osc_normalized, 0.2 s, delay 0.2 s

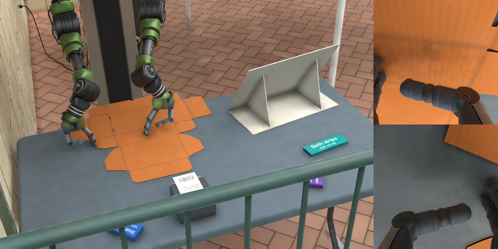R 650 -269 762, 4 -6 -100, -39 92 -7, 28, tips 0 27 116, 12 74 147, -12 69 148. L 632 80 752, 27 -9 -96, 2 100 -9, 31, tips 0 -27 116, 12 -76 146, -12 -74 147. Base. Camera 2211 -247 1876, -80 21 -57, 29 96 -5

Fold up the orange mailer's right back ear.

[-0.046, -0.004, 0.001, 0.054, -0.174, -0.143, 0.42, 0.000, 0.000, 0.000, 0.000, 0.000, 0.000, 0.000, 0.052, -0.029, 0.000, -0.002, 0.000, 0.000, 0.000, 0.000, 0.76, 0.000, 0.000, 0.000, 0.000, -0.004, -0.006, 0.000, 0.000, 0.000, 0.000, 0.000, 0.000]
